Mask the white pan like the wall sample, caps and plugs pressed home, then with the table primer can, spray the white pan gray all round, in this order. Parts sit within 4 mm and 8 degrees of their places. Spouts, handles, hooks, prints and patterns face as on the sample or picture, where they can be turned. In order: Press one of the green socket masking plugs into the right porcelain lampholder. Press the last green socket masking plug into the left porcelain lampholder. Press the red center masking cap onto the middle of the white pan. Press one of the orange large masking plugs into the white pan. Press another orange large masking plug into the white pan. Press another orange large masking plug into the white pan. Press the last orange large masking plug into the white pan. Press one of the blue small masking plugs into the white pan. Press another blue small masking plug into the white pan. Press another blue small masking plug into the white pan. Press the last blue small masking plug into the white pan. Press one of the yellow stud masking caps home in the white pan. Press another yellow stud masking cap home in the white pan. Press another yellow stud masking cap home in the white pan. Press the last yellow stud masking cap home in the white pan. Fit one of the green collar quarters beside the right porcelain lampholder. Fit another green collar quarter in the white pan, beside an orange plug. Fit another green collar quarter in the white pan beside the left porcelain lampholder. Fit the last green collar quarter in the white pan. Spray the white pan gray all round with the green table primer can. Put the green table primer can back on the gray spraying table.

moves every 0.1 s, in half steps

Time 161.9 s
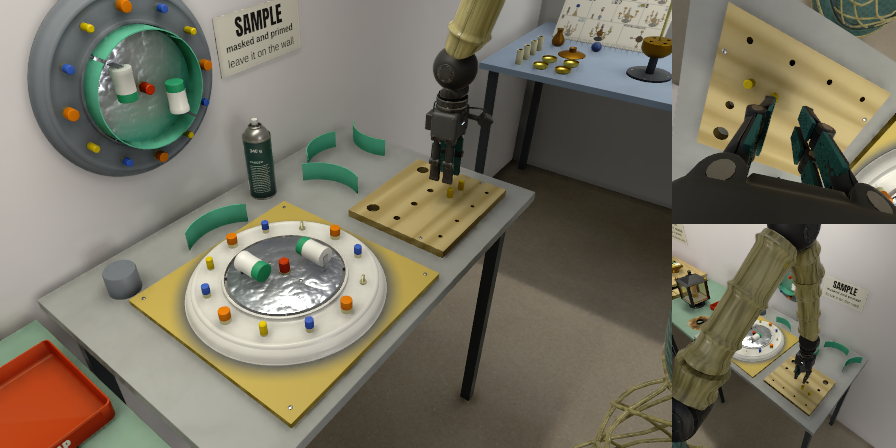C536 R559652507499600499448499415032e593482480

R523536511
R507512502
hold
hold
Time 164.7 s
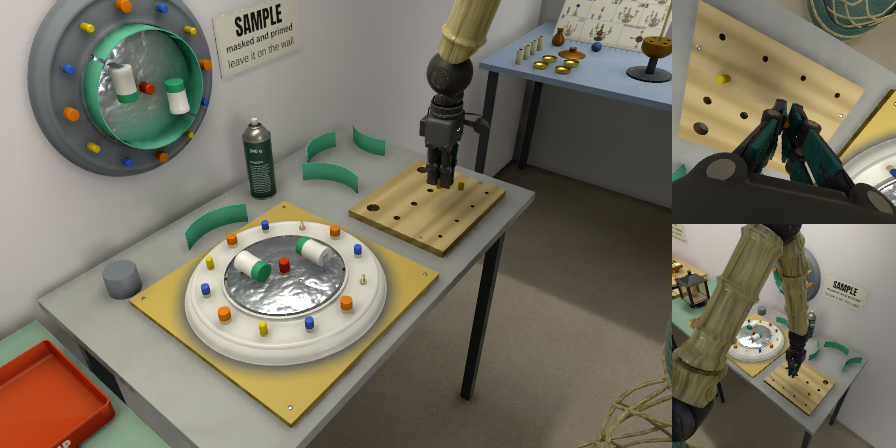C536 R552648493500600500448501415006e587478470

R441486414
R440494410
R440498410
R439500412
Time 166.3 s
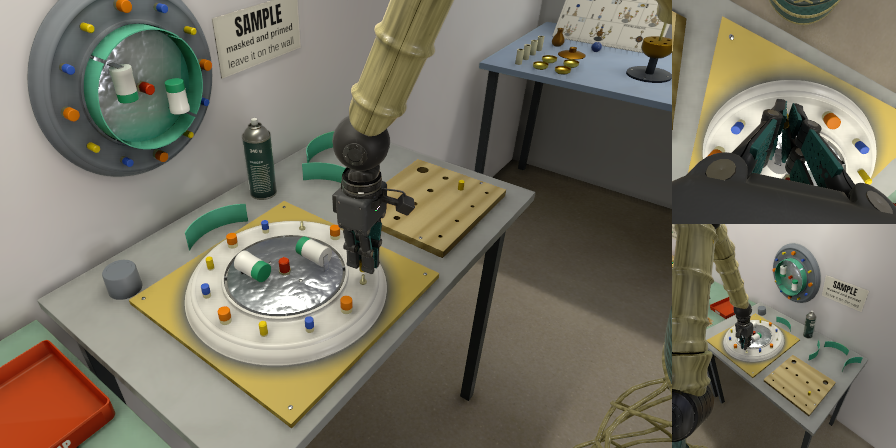C536 R509650429500600500448500415006e559483417

hold
R500506502
R499514502
R499520502
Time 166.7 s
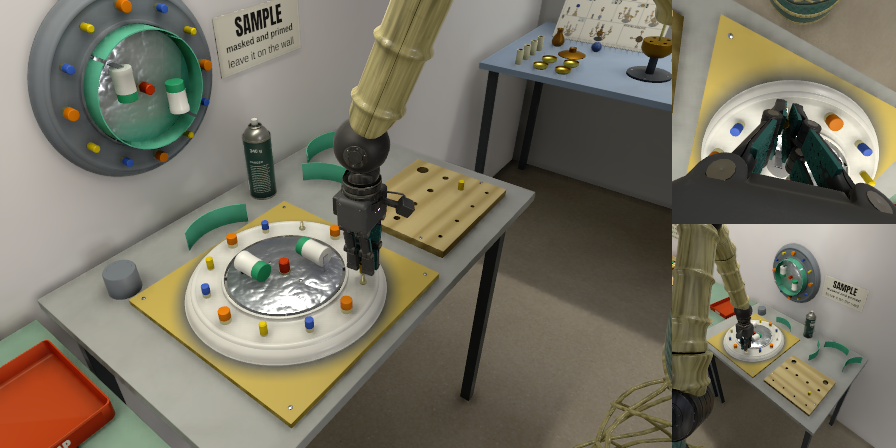C536 R509652430500600500448500415006e558484418

R500520502
R500512500
hold
hold
hold
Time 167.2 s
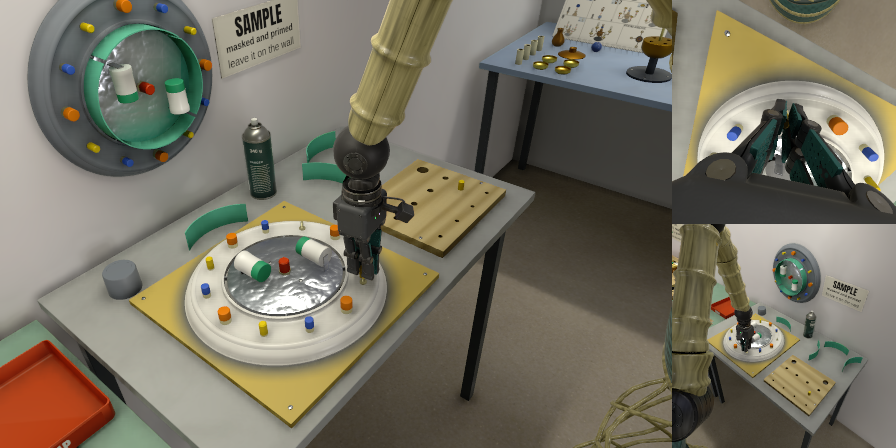C536 R509654430500600500448500415006e556486419

R500506500
R500512500
R500516500
R500516500
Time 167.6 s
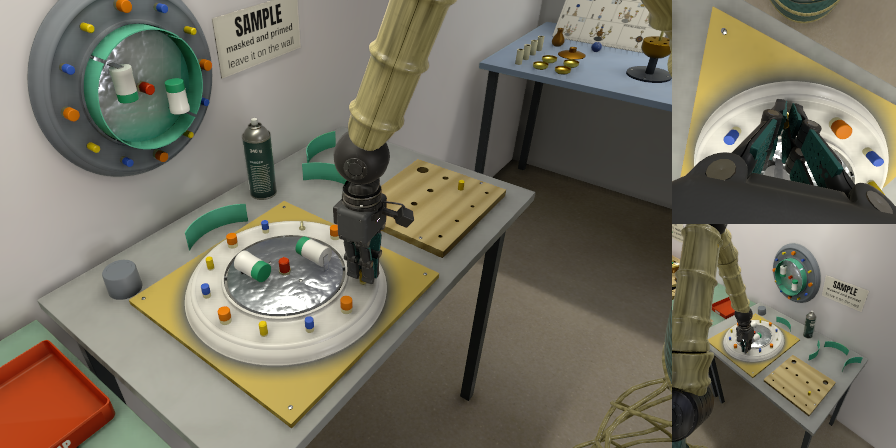C536 R509657430500600500448500415006e554488419

R500516500
R500518500
hold
hold
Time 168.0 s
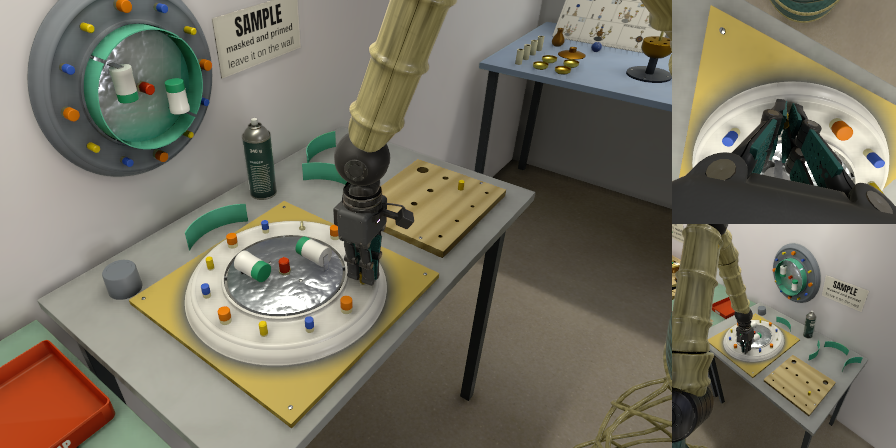C536 R509657430500600500448500415006e553489420

R500510500
R500504500500500500521
R500502500
hold
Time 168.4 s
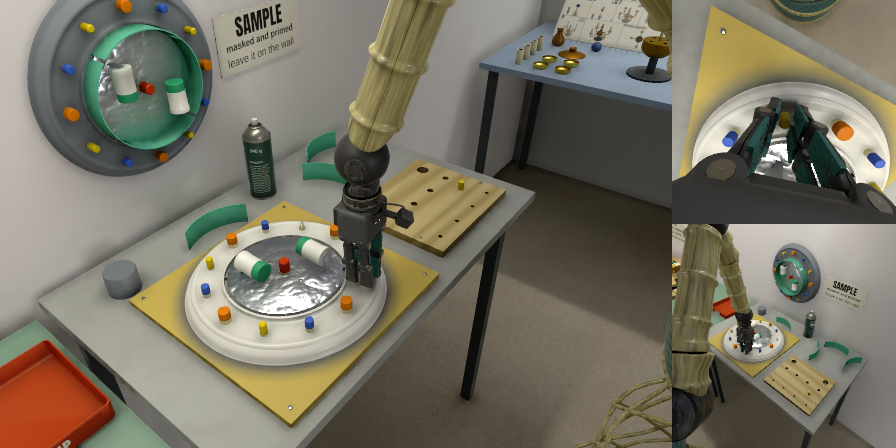C536 R509657430500600500448500415027e554488420

hold
hold
hold
hold
hold
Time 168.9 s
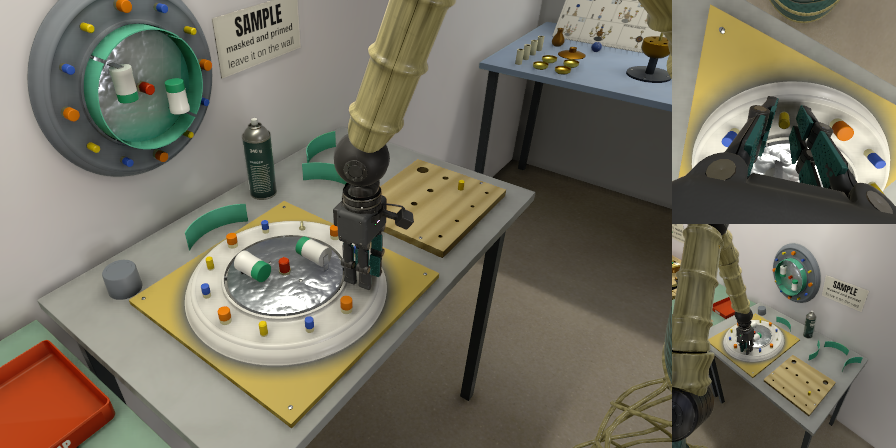C536 R509657430500600500448500415027e553489419

R500478500
R503458503500500500504
R521452526
R540460554
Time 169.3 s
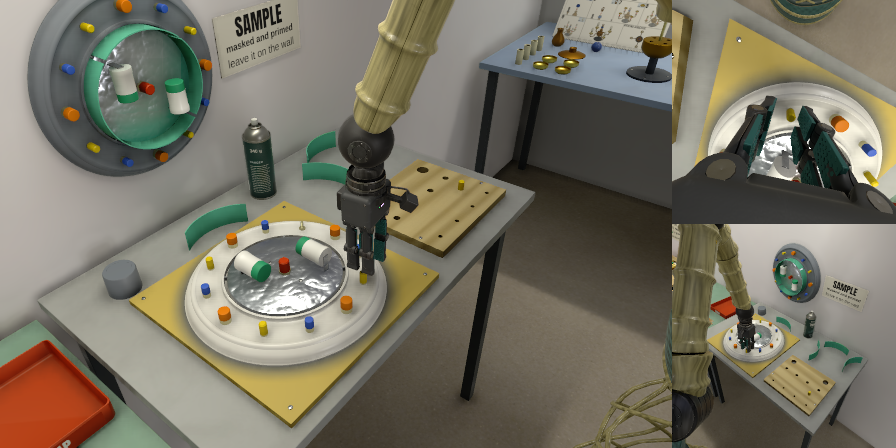C536 R511649434500600500448500415031e559483420

R554472575
R558482582
R562490583
R562494583
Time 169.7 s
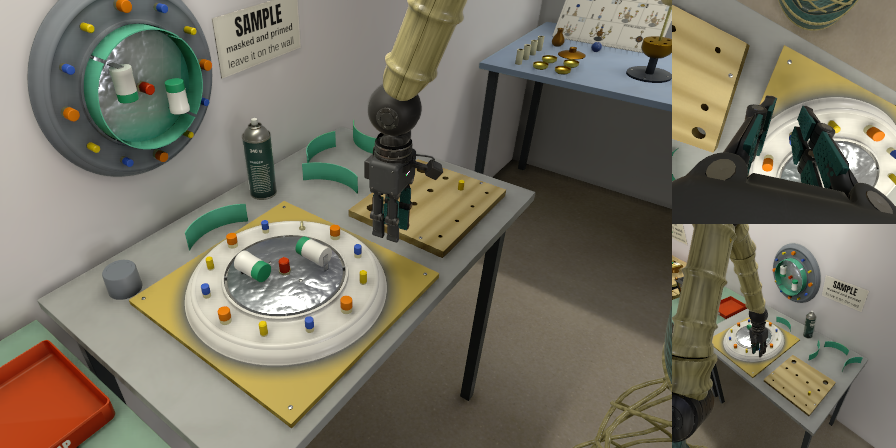C536 R524646452500600500448500415031e568478434

R562498583
R561498586
R561500586
R563500585
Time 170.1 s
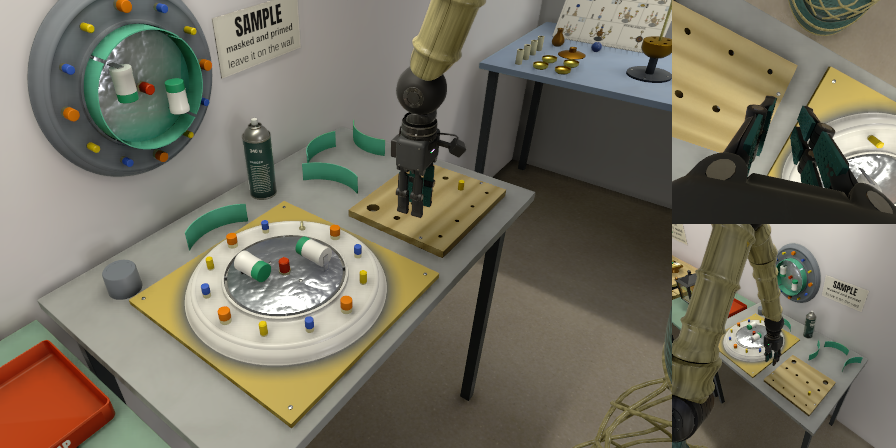C536 R538646471500600499448499415031e576476449

R563500585
R561500586
R560500584
R561500586
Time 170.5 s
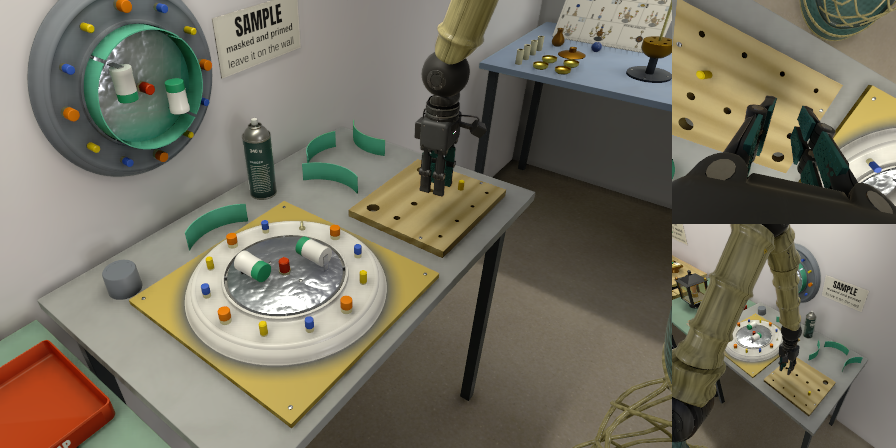C536 R551646489500600500448500415031e586476463

R560504584
R560510584
R558522582500500500500
R555534579
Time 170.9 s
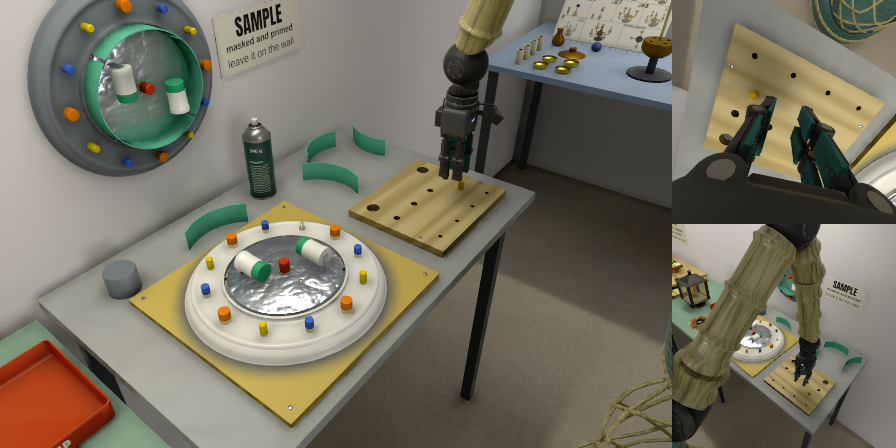C536 R564649507500600499448499415031e596479478

R545544565
R533544548
R516528525
hold
